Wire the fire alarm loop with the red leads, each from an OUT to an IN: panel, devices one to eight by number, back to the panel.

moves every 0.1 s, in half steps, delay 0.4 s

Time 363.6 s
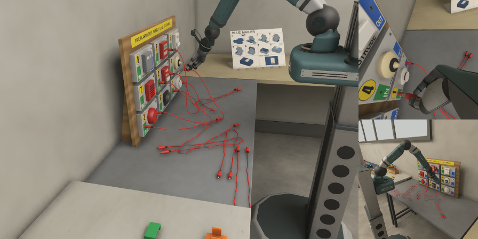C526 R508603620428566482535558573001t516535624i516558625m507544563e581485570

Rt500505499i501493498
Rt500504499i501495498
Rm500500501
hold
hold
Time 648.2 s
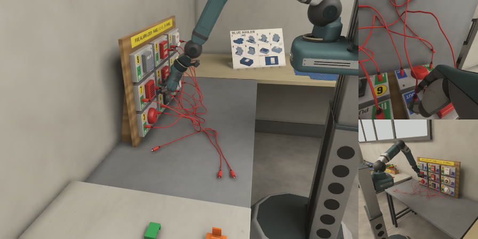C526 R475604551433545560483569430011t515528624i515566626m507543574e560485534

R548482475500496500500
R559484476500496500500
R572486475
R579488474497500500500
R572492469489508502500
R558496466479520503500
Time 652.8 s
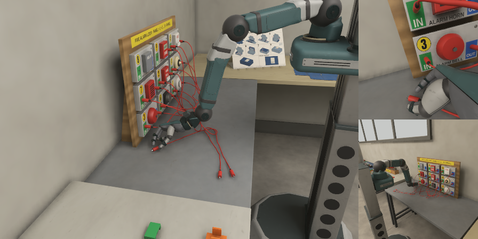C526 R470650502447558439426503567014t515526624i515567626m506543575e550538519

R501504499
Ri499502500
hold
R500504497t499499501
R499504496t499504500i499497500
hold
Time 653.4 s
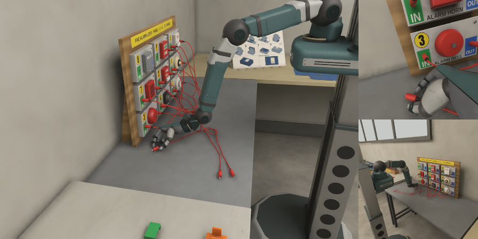C526 R470653503446558439426502567014t516526624i516567625m506543575e551541519

Rt500506500i500496500
R500504497i500495500
Rt500504500
Rt499505500i500495500
Rt499505500i500494500
Rt499505500i500494500
Rt499503499i500495499
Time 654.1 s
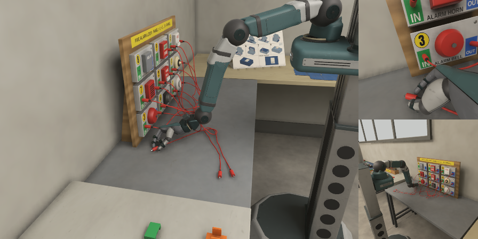C526 R469652503446558439426502567007t516531625i516564626m506543575e551542519

Rt500511497i501488496m500500498
Rt501517494i503482493m501500497
Rt501519493i503481493
Rm500500497
Rt501518494m500500497
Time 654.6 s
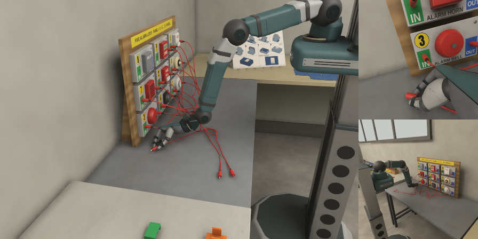C526 R469652503446558439426502567002t516535625i516560626m506543575e551542520

Rm500500497
hold
Rm500500497
R502502496
R500490492
R504474483499498499500t501517494i503483494m500500497
R510462469500494500500t501514495i502485495
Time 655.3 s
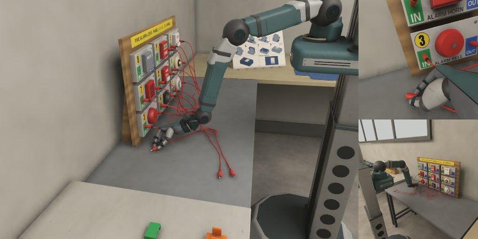C526 R469652503446558439426502567000t516536625i516559626m507544569e551542519

R519460458499492499500t502516495m500500497
R527456456493496495500t501511496i502488496m500501498
R534450458486500494500t501510497i502490497
R543444461479504492500t501509497
R548438467474508489500t501511497i502489496
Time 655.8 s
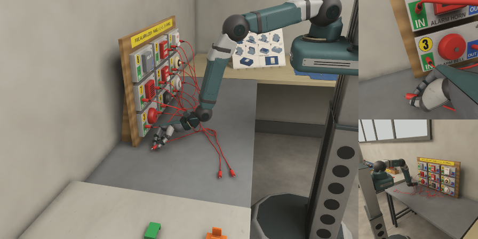C526 R471648499447558438425502566000t515536625i516559626m507544565e550536518

R547436471471512486500t502512497i502488496
R542438478470514484500t502514496i502486495
R536438489470518484500t502515495i502486495
R528438498470520484500t503517494i502484494
R522438509468524483500
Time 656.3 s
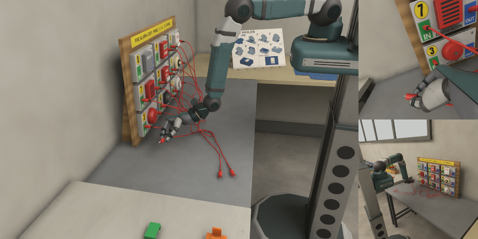C526 R481633489450551430427517566001t514536625i516559626m507545563e551518511

R518440516467526484500t503514495i502486495
R515440519467528484500t503515495i502485495
R513440520468528483500t503514495i502486495m500500499
R510438523471528483500t503515495i502485495
R506440527472528485500t502511497i501489497
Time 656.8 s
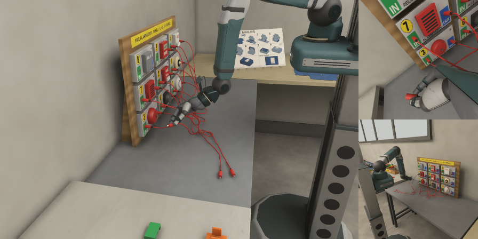C526 R489617487445539427441544568001t514536625i516559626m507545563e556498510

R500442530474530486500t502512496i502487496
R493442534475530488500t502508498i501491497
R487442539476530489500m500500501
R481442542478530491500m500500502
R475446544481528491500
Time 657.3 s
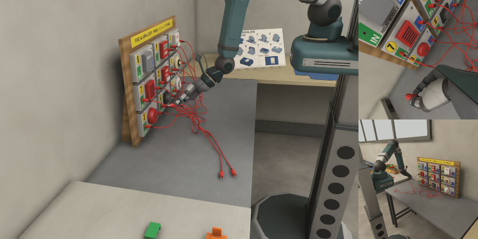C526 R492598494429527435471573562001t514536625i516559626m507545562e564481513

R470448547481528491500
R466456542485524492500
R460464536489518494500
R453472529493514498500
R449482525496510498500
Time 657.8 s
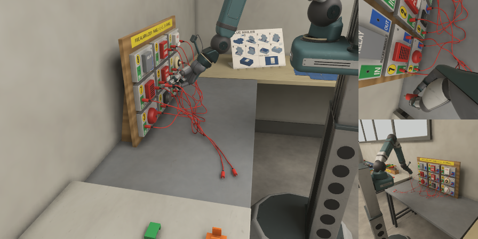C526 R488583505416522451495587549001t514535625i516559626m507545564e573468519

R447488519499506499500
R450490516500504500500
R468496510
hold
R500500503
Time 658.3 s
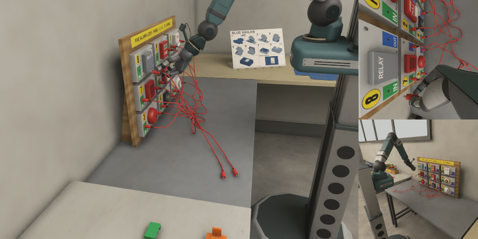C526 R476574515409522464506592540001t515536625i516559626m507545564e575465523

hold
hold
hold
R497498500499502493500
R490498501496504484500
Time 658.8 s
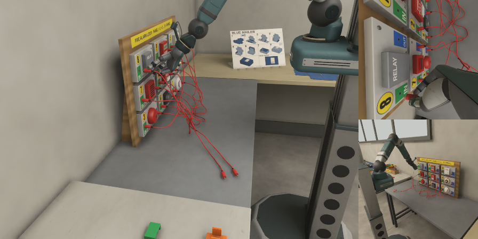C526 R469573517409522465507592540001t515536625i516559626m507545564e573468524

R487496501495506483500
R489498502496506484500
R494498503499504490500
hold
R500498500500500500500
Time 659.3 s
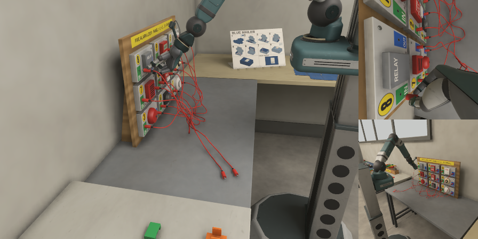C526 R468573517410527466513591538001t515536625i516559626m507545564e572468524

hold
hold
hold
R500500500
R497500500501500499500
